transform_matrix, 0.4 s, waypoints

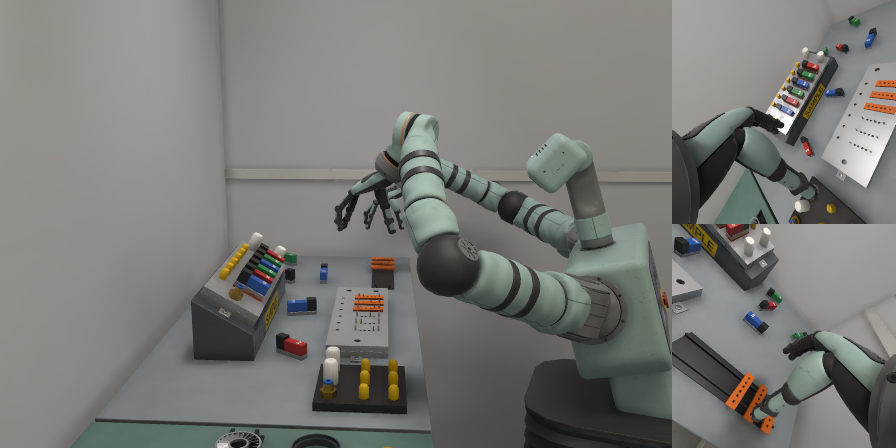R 669 -296 138, 0 0 -100, 95 32 0, 80, tips 13 -7 104, 18 86 105, 3 86 105. L 504 247 267, 0 0 -100, -100 0 0, 81, tips 13 10 103, 18 -89 104, 3 -90 105. Base. Camera 52 1368 549, 41 -89 -22, -91 -42 0
right matrix: -0.316 0.949 -0.001 0.669 0.949 0.316 0.001 -0.296 0.001 -0.001 -1.000 0.138; gripper: 0.080; thumb: 0.013 -0.007 0.104; index: 0.018 0.086 0.105; middle: 0.003 0.086 0.105
left matrix: 0.000 -1.000 -0.002 0.504 -1.000 0.000 0.001 0.247 -0.001 0.002 -1.000 0.267; gripper: 0.081; thumb: 0.013 0.010 0.103; index: 0.018 -0.089 0.104; middle: 0.003 -0.090 0.105
base: 0.000 0.000 0.000

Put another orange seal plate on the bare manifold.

right matrix: -0.325 0.946 0.007 0.669 0.946 0.325 0.002 -0.294 0.000 0.007 -1.000 0.036; gripper: 0.079; thumb: 0.013 -0.006 0.104
left matrix: 0.000 -1.000 -0.001 0.503 -1.000 0.000 0.001 0.247 -0.001 0.001 -1.000 0.267
